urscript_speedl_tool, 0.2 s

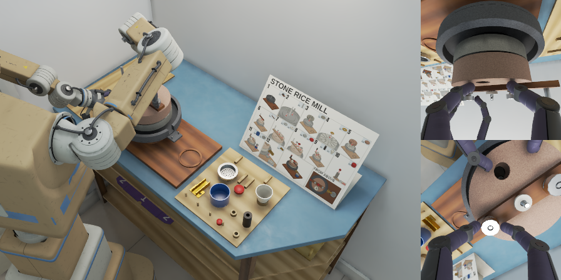R -188 1007 1030, 4 100 2, -15 -2 99, 30, tips 0 -24 146, 0 23 146. L -297 1029 1034, 70 58 42, -52 0 86, 50, tips 0 33 146, 0 -33 146. Base. Camera 1229, 0 77 64, 100 0 0

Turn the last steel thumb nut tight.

speedl(in_tool([-0.004, 0.001, 0.000, -0.01, 0.00, -1.98]), a=5) # right
rq_move(188) # right
set_thumb([0.000, 0.000, 0.000]) # right
set_index([0.000, 0.005, 0.000]) # right
speedl(in_tool([0.000, 0.000, 0.000, 0.00, 0.00, 0.00]), a=5) # left
rq_move(151) # left
set_thumb([0.000, 0.000, 0.000]) # left
set_index([0.000, 0.000, 0.000]) # left
set_base([0.000, 0.000, 0.00])
